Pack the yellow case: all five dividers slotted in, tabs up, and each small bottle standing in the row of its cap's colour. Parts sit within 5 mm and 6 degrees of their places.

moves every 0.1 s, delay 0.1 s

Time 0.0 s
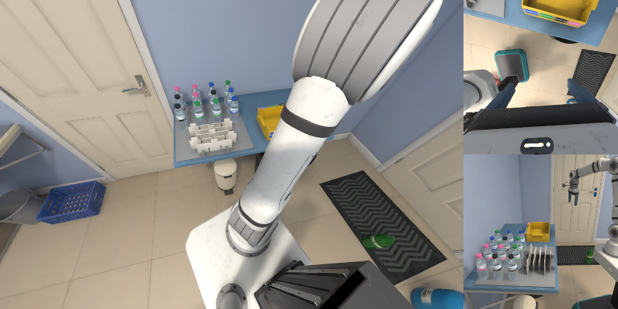C553 R597597367500600499587501549110e536519299

hold
B503500496
B512500487
B524499472
B535499456
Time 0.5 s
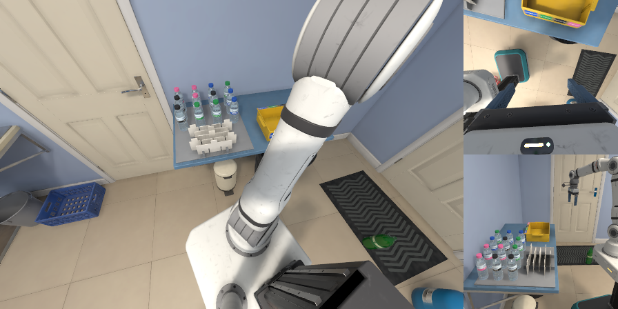C553 R597597367500600499587501549110e536519299

R500501501 B542499445
B546498436
R501500500 B545498431
B540498434
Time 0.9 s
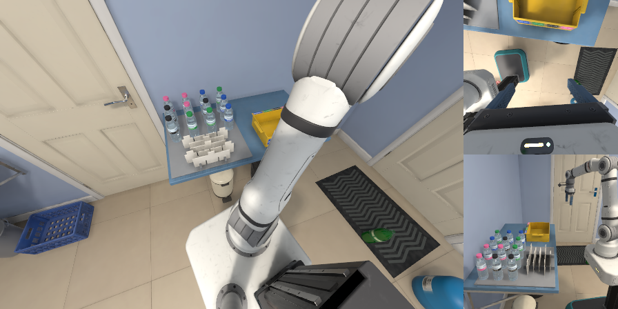C553 R597597366500600499587501549110e537519298

B531498442
B520497457
hold
R500500499
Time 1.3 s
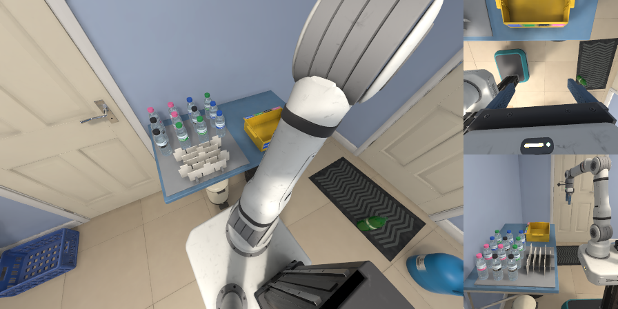C553 R597597366500600499587501549110e536519299

R499499499
hold
hold
R500500500
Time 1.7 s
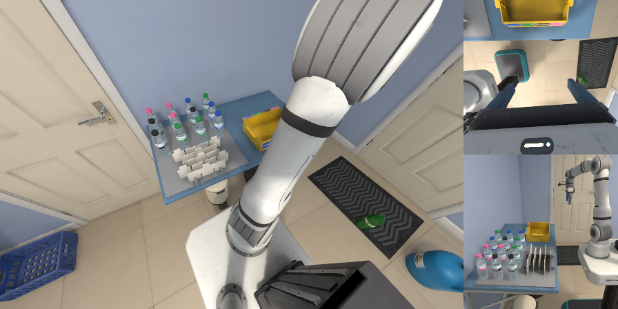C553 R597597367500600499587501549110e536519299

hold
hold
hold
hold
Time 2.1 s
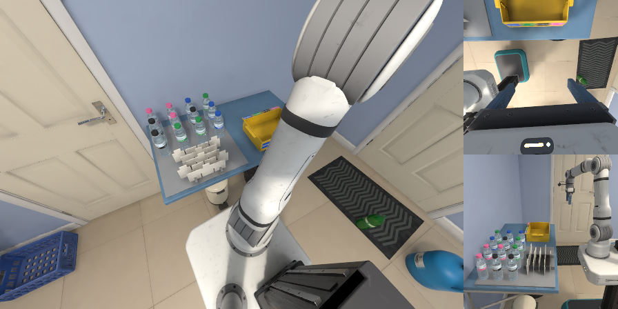C553 R597597367500600499587501549110e536519299

R488503499500504500460 B500500500
R475507498500509500460
R461511497500514500460
R453513496500518500460
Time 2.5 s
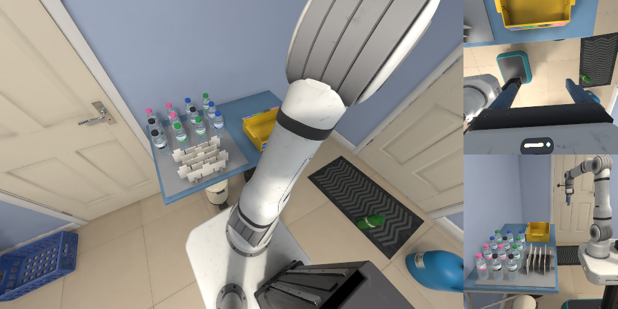C553 R590599366500600499591501542099e533518298

R449515496500519501460
R448515496500519501460
R448515496500519501460
R448515495500520500460
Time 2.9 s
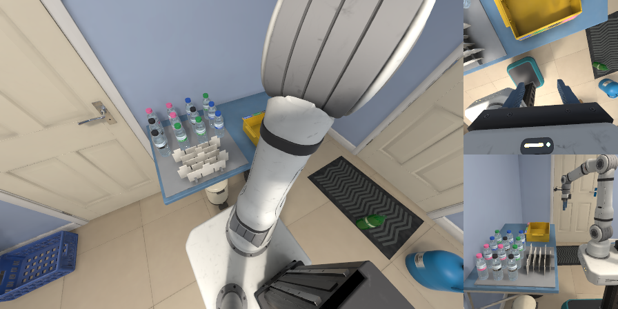C553 R569605365500600499599500516063e525516290

R448515495501520500466
R448515496501519501500
R448515496500519501500
R448515496500519501500
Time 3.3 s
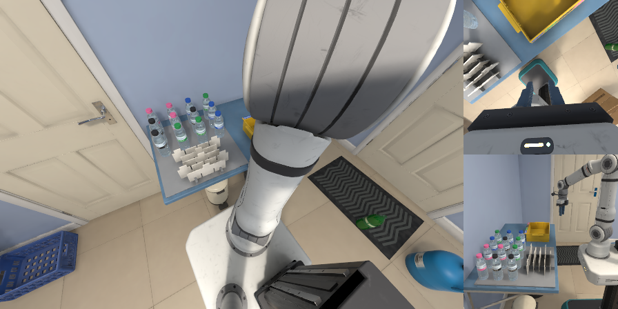C553 R548611363500600500599500488027e519515283

R448515496500519501500
R448515496500519502500
R448515497500520502500
R448515497500520501500
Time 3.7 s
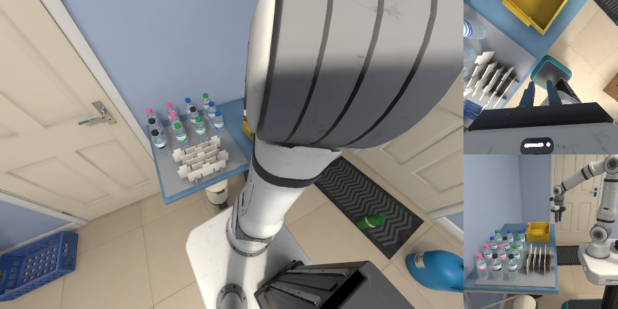C553 R526618361500600499592500461024e519516279

R448515496500519501500
R448515496500519501500
R448515496500519501500
R447515497500519501500
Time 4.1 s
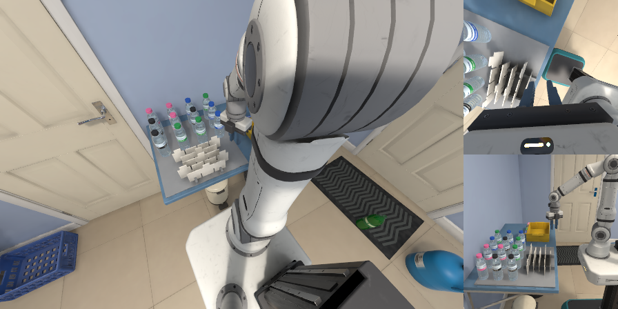C553 R505624359501600500577499437024e519515281

R447515497500519502500
R448514497500520502500
R448514496500520501500
R450515496500518501500
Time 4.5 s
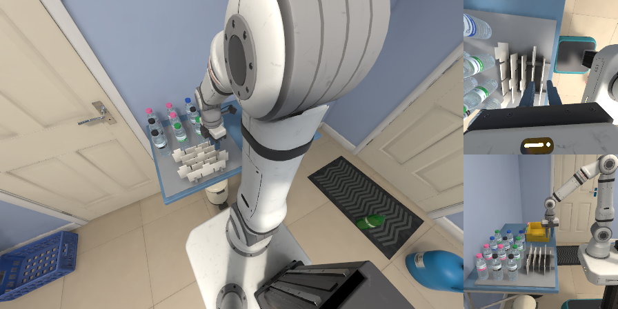C553 R484630357500600500557500418024e516516288

R460517498500512501500
R473518499
R486516500500501501500
R495512500
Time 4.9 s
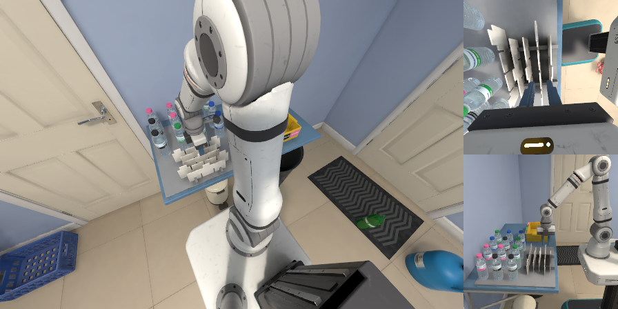C553 R469638356501600500544500410024e509517297

R499507500
hold
hold
hold
hold
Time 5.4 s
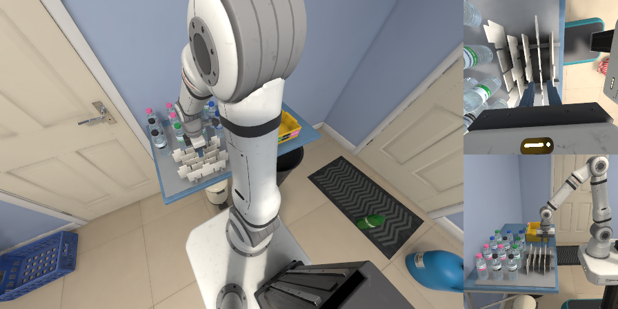C553 R468640356500600500544500410024e507518299

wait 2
R503510501500501500500
R505521503
R505528504
R504529503
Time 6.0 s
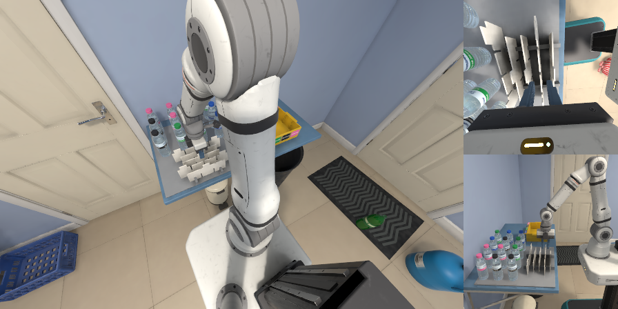C553 R469644357500600500544500410024e505519302

R503528501500501500500
R501527500
R500524500
R500520500
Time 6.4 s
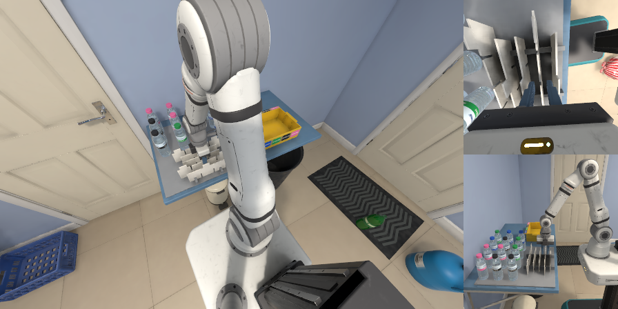C553 R470656358500600500543500410024e500522311

R500511500
R500504500
hold
R500500499500500500476
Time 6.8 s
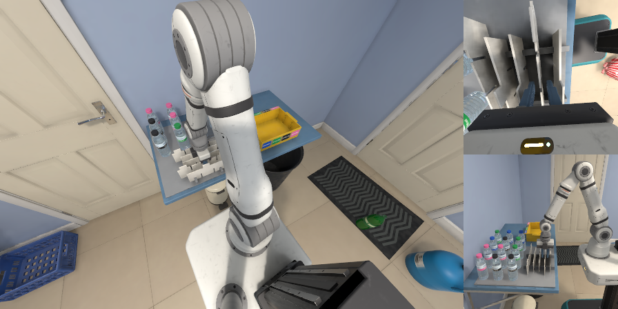C553 R470662358500600500543500410024e498524315

hold
hold
hold
hold
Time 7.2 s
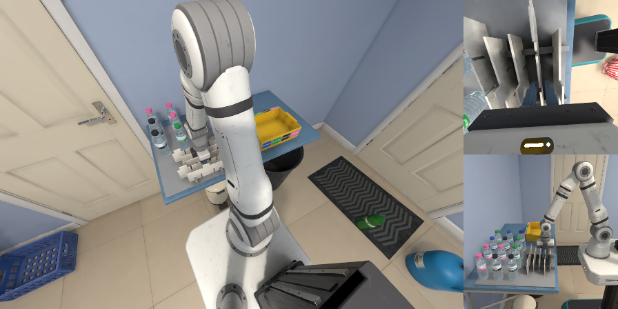C553 R470662357500600500543500410012e498524315

hold
hold
hold
R500487500
R501472500
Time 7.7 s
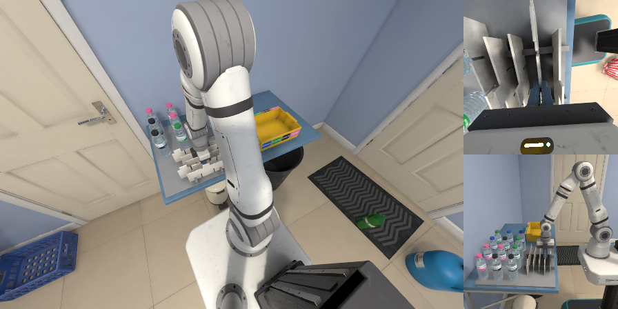C553 R470662357500600500543500410003e498524315

R501457500
R502451500
R506455504
R514466508
